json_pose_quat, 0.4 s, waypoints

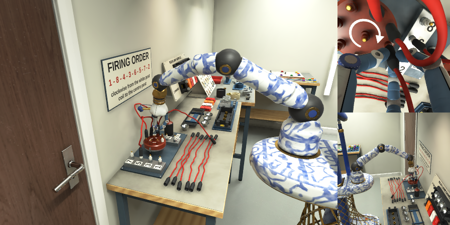R 681 -48 133, 14 -14 -98, -1 -99 14, 10, tips 0 -15 146, 9 6 146, -11 6 147. Base. Camera 271 894 623, 32 -87 -37, -94 -34 -3
{"arm": {"position": [0.681, -0.048, 0.133], "rotation": [0.070, 0.995, -0.002, 0.071], "gripper": 0.010, "thumb": [0.000, -0.015, 0.146], "index": [0.009, 0.006, 0.146], "middle": [-0.011, 0.006, 0.147]}, "base": [0.000, 0.000, 0.000]}

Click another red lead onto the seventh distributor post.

{"arm": {"position": [0.683, -0.045, 0.125], "rotation": [0.002, 0.996, -0.006, 0.086], "gripper": 0.032, "thumb": [0.000, 0.015, 0.126], "index": [-0.026, -0.014, 0.113], "middle": [0.025, -0.015, 0.113]}, "base": [0.000, 0.000, -0.001]}
